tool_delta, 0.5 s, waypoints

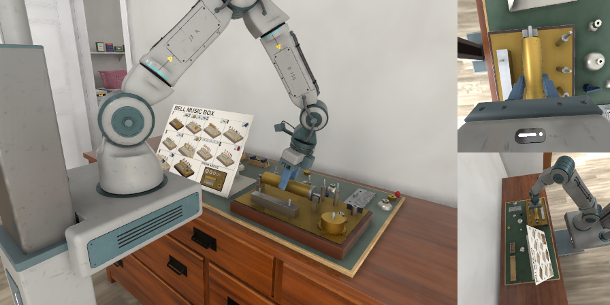R 175 351 788, -22 95 20, 66 -1 75, 37. Base. Camera 462, 0 31 95, 100 0 0

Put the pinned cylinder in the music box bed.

R496500512500500500490
